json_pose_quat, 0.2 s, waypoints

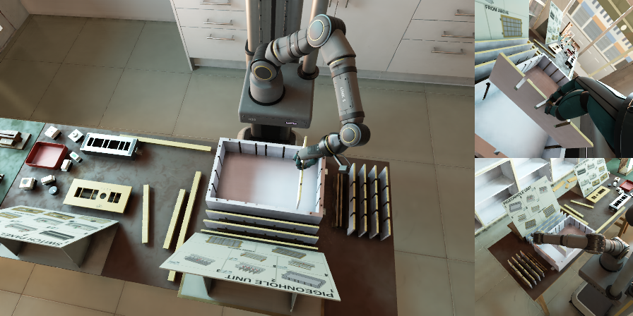R 416 165 164, 7 -7 -100, 0 -100 7, 0, tips 12 34 104, 18 46 105, 1 46 105. Base. Camera 877 96 1079, -45 -15 -88, -17 98 -8
{"arm": {"position": [0.416, 0.165, 0.164], "rotation": [0.037, 0.999, 0.002, 0.034], "gripper": 0.000, "thumb": [0.012, 0.034, 0.104], "index": [0.018, 0.046, 0.105], "middle": [0.001, 0.046, 0.105]}, "base": [0.000, 0.000, 0.000]}

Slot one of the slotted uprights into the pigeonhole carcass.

{"arm": {"position": [0.416, 0.165, 0.160], "rotation": [0.037, 0.999, 0.009, 0.038], "thumb": [0.016, 0.065, 0.086], "index": [0.016, 0.023, 0.091], "middle": [0.005, 0.033, 0.097]}}
